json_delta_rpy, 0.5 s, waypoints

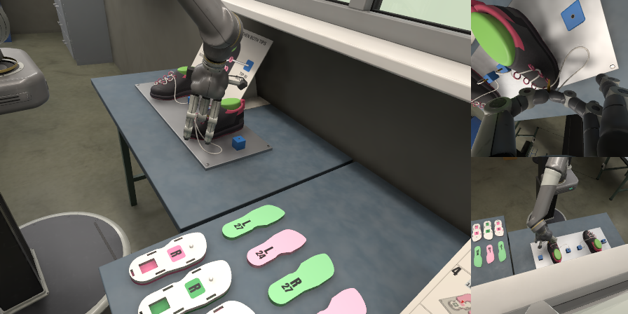R 517 -271 114, 5 32 -95, -65 -71 -27, 0, tips 0 -13 158, 30 95 176, 0 8 161, -30 95 176. Base. Camera 50 -923 532, 56 59 -58, 76 -64 9

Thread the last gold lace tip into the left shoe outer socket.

{"arm": {"position": {"x": 0.8, "y": 43.1, "z": -15.8}, "rotation": {"roll": 0.1, "pitch": 10.8, "yaw": -36.5}, "thumb": {"thumb_x": 0.0, "thumb_y": 6.9, "thumb_z": -4.1}, "index": {"index_x": 0.0, "index_y": 0.1, "index_z": -0.4}, "middle": {"middle_x": 0.0, "middle_y": -11.9, "middle_z": -7.1}, "ring": {"ring_x": 0.0, "ring_y": -0.3, "ring_z": 0.1}}}
